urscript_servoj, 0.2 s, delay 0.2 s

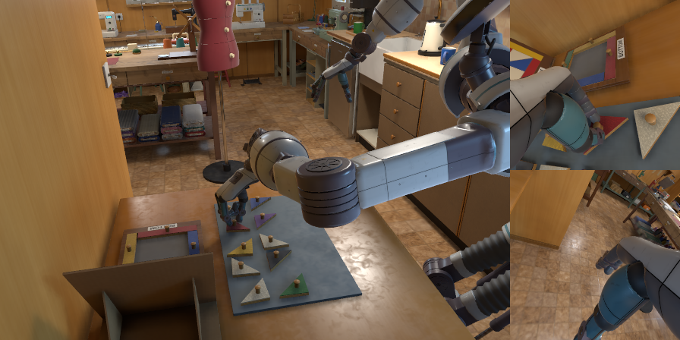R joints 30 142 -34 122 -24 6 154, 560 -546 224, 0 0 -100, 100 0 0, 119, tips 21 -14 152, 30 130 154, 6 130 155. L joints 115 37 -96 101 49 -97 115, 793 165 42, -1 -1 -100, -65 -76 1, 3, tips 21 -40 153, 24 -72 155, 9 -54 90. Torso joints 351. Base. Camera 433 1197 738, 24 -87 -44, -97 -25 -4
servoj([0.5305, 2.4787, -0.5940, 2.1371, -0.4130, 0.0973, 2.6944]) # right
rq_move(0) # right
set_thumb([0.021, -0.014, 0.152]) # right
set_index([0.030, 0.130, 0.154]) # right
set_middle([0.006, 0.130, 0.155]) # right
servoj([2.0129, 0.6482, -1.6735, 1.7660, 0.8565, -1.6881, 2.0071]) # left
rq_move(248) # left
set_thumb([0.021, -0.040, 0.153]) # left
set_index([0.024, -0.072, 0.155]) # left
set_middle([0.009, -0.054, 0.090]) # left
set_torso([0.351])
set_base([0.000, 0.000, 0.0000])

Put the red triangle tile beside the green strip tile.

servoj([0.5314, 2.4784, -0.5950, 2.1378, -0.4134, 0.0969, 2.6940]) # right
servoj([2.0464, 0.6525, -1.6759, 1.7753, 0.8846, -1.6989, 2.0009]) # left
rq_move(255) # left
set_thumb([0.021, -0.042, 0.153]) # left
set_index([0.024, -0.069, 0.154]) # left
set_middle([0.009, -0.054, 0.089]) # left
set_base([0.000, 0.000, -0.0001])
